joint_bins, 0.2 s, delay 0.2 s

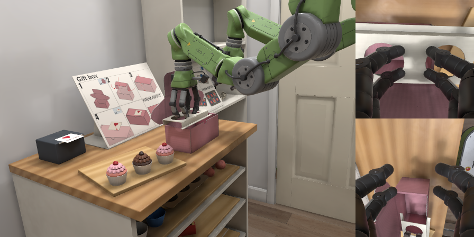R joints -2 -33 85 65 132 131 -45, 485 -179 186, 21 1 -98, -98 0 -21, 55, tips 18 -36 147, 18 35 147, -18 35 147, -18 -35 147. L joints -15 2 42 71 66 -155 -8, 506 85 130, 0 1 -100, -2 100 1, 27, tips 18 22 146, 18 -21 146, -18 -21 146, -18 21 146. Torso joints 820. Base. Camera -92 948 414, 57 -77 -28, -81 -58 -6

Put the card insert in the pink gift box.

128 127 128 128 128 128 128 112 128 128 128 128 128 128 128 128 128 128 128 128 122 136 123 123 122 136 128 24 128 128 128 128 128 128 128 128 128 128 128 128 128 128 128 128
